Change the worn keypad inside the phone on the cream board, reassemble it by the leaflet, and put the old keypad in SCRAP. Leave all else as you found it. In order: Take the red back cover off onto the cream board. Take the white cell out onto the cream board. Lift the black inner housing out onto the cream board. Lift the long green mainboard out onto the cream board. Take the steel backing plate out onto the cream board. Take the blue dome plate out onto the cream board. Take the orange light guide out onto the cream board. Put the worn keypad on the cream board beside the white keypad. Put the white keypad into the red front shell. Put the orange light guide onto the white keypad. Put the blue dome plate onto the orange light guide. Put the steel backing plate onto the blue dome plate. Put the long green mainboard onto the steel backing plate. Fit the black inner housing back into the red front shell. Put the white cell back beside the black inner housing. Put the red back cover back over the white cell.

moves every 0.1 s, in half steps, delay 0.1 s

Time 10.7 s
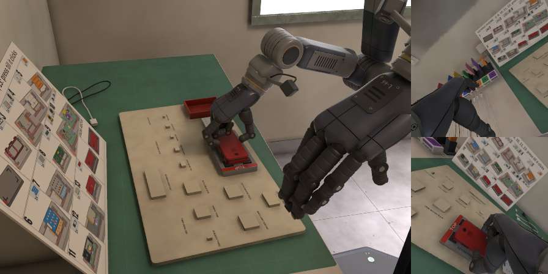C533 R515631441501600501404501471027t516518607i516576608m506544571r490540563l479539557e601609485 L539578342500600500596500528096t515512623i521394624m504394625r487393622l472396602e598595351

Rt500507498i501493498m500500497
Rt500508498i501492498m500500497r500500497l500500498
hold
Rm500500497r500501497l500501498
R502496502
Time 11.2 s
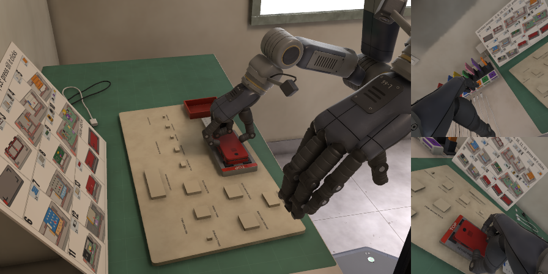C533 R515631441501600501404501471027t516518607i516576608m506544566r490540559l479539554e601609485 L539578342500600500596500528096t515512623i521394624m504394625r487393622l472396602e598595351

R502494502m500500497l500501498
R500490500m500501498r499501498
R502488500
R500484502
R487484509m500500499r500502499l500501499
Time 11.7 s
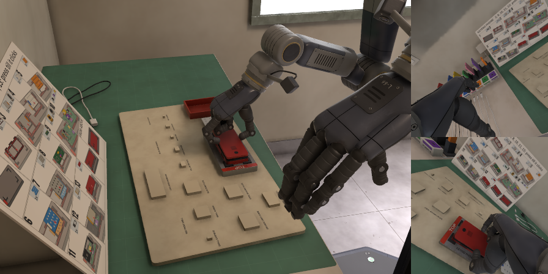C533 R515629441501600501404501471027t516518607i516576608m506545563r490541556l478540552e600609485 L539578342500600500596500528096t515512623i521394624m504394625r487393622l472396602e598595351

R473484518
R452492533
R433498543
R422502549498502500500
R420502550
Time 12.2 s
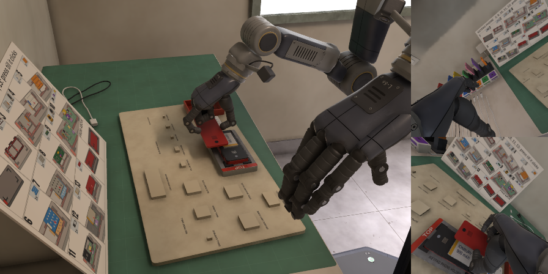C533 R500627450502600501404502471027t516518607i516576608m506545563r490543556l478541551e588608487 L539578342500600500596500528096t515512623i521394624m504394625r487393622l472396602e598595351

R418502552498500502500e440484522
R418504550496500502500
R418504552
R420504550498500502500
R418502552498500502500
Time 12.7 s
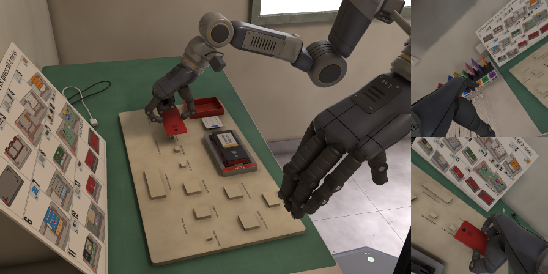C533 R477629464502600498404501471027t516518607i516576608m506545563r490543556l478541551e572602492 L539578342500600500596500528096t515512623i521394624m504394625r487393622l472396602e598595351

R420504550
R427512545
R437522538498500502500
R460528525
R483530513
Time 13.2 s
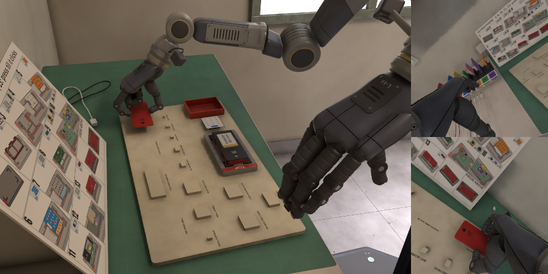C533 R459634475502600496404501471027t516518607i516576608m506545563r490543556l478541551e558594495 L539578342500600500596500528096t515512623i521394624m504394625r487393622l472396602e598595351

R498524502
R502514498
R502508498
R502506500t500506498i501494498
Rt500502500i500498500
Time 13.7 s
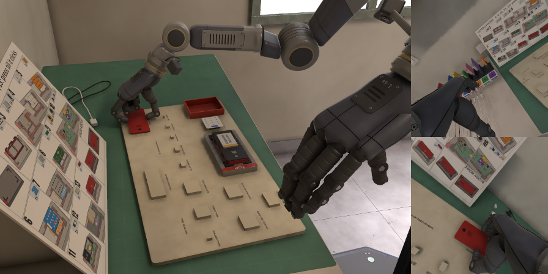C533 R458638475501600496404500471027t516518607i516576608m506545563r490543556l478541551e558594495 L539578342500600500596500528096t515512623i521394624m504394625r487393622l472396602e598595351

Rt500499500i500501500
Rt500498501i500502500
Rt499498500
Rt500498500
Rm500499505r500498504l500500503
Rt500499500m500498507r500499504l500499503
Rm500499509r500498507l501498506
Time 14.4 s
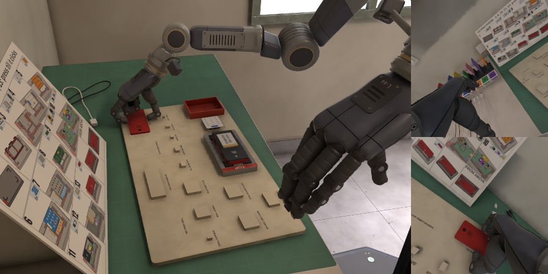C533 R458638475501600496404500471030t516516607i516578608m506544565r490542558l478541552e559594495 L539578342500600500596500528096t515512623i521394624m504394625r487393622l472396602e598595351

Rm500500506r500499504l500499504
Rm500501504r500500503l500500503
R502496500r500500502l500500502
R502492500r500500502
R504484498t500503499i500496500m500500501r500499503l501499502
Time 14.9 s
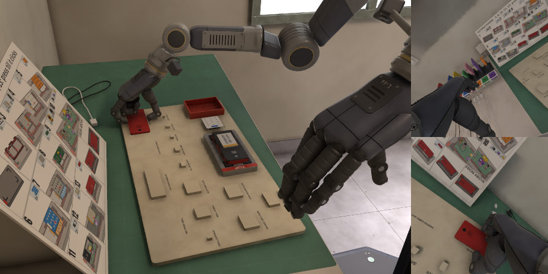C533 R458638475501600496404500471030t516515607i516578608m506544573r490541564l478540558e559594495 L539578342500600500596500528096t515512623i521394624m504394625r487393622l472396602e598595351

R512470495t500504499i500495500
R527460488
R554464472t500502499i500499499
R579476458502500500500t501505499i501497499m500500498r500500498l500501499
R592486450t500499500i500499500m499500500r500500499l500501500
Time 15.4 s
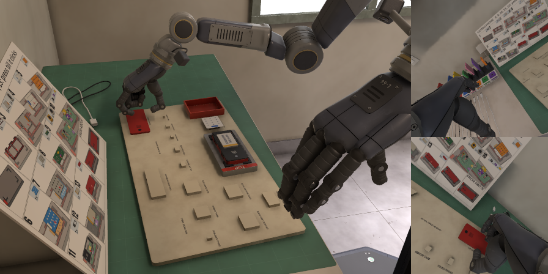C533 R466630471501600497404500471024t516520606i516574607m506544574r490540566l479539559e566600494 L539578342500600500596500528096t515512623i521394624m504394625r487393622l472396602e598595351

R596492447502500500500t500501500i500496499m500500499r500500499l500500499
R596494447t500499501i500501501m500500501r500500501l500500501
R596496447502500500500t500501500i500499500
R596496449i500502500
R596496449502500500500i500501500
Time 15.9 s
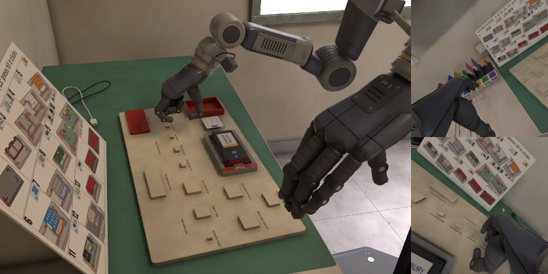C533 R492628457499600499404499472021t516521606i517572607m506544574r490540566l478539560e587608488 L539578342500600500596500528096t515512623i521394624m504394625r487393622l472396602e598595351

R592496450
R584500454502498498500
R562510468
R539516481
R519512491500500500500
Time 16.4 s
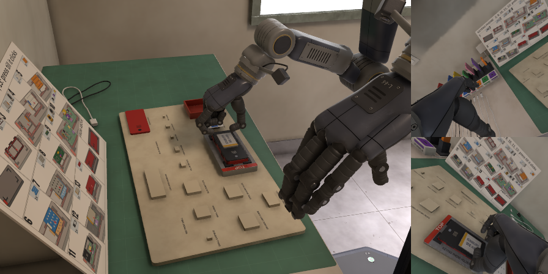C533 R513629445500600500404500471022t516521606i517573607m506544574r490540566l478539560e602609485 L539578342500600500596500528096t515512623i521394624m504394625r487393622l472396602e598595351

hold
hold
hold
hold
R502506500
R502512500
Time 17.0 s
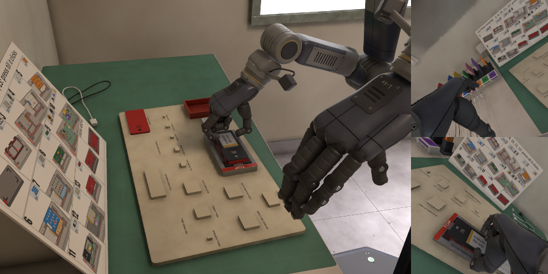C533 R514630445499600500404499471022t516521606i517573607m506544574r490540566l478539560e603609485 L539578342500600500596500528096t515512623i521394624m504394625r487393622l472396602e598595351

R502512502
R500508502
hold
hold
Rt500499500
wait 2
Ri499501501
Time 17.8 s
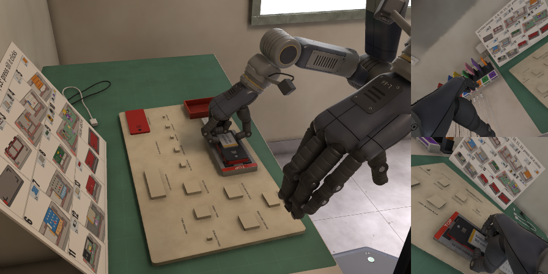C533 R514632444499600500404499471022t516521606i517572607m506544574r490540566l478539560e604609485 L539578342500600500596500528096t515512623i521394624m504394625r487393622l472396602e598595351

R502502500
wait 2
R504500500
Rt501504500i500497500
R502500500t501505500i501495500
hold
Rt500503500i500495500
Rt500499500i500499500
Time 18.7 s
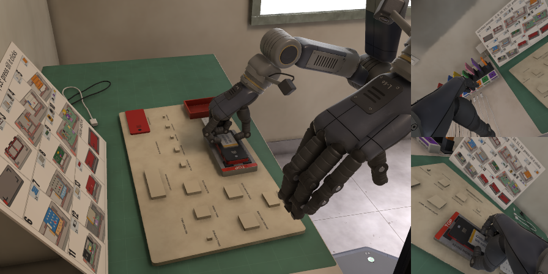C533 R514632444499600500404499471017t517524606i517569608m506544574r490540566l478539560e604609485 L539578342500600500596500528096t515512623i521394624m504394625r487393622l472396602e598595351

Rt500501499i500497499m500500498r500500498l501500498
R502500502t500502499m500500497r500500497
Rt500503499i501495499m500500497r500500497l501500497
Rm500500497r500500497
Rt500503499m500500497r500500497l500500498
